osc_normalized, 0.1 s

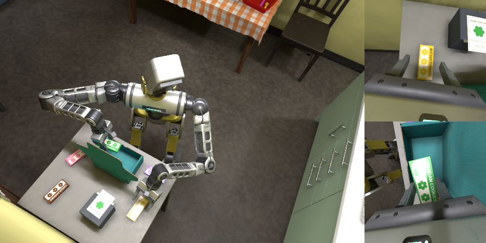R 287 -194 162, 9 20 -98, 98 -20 5, 49. L 527 24 78, 53 -31 -79, -51 -86 -1, 76. Base. Camera 848 115 1435, -51 2 -86, -14 98 11

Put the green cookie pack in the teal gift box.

[0.046, 0.093, -0.066, 0.008, 0.017, -0.066, 0.15, 0.000, 0.000, 0.000, 0.000, 0.000, 0.000, -0.38, 0.000, 0.000, 0.000]
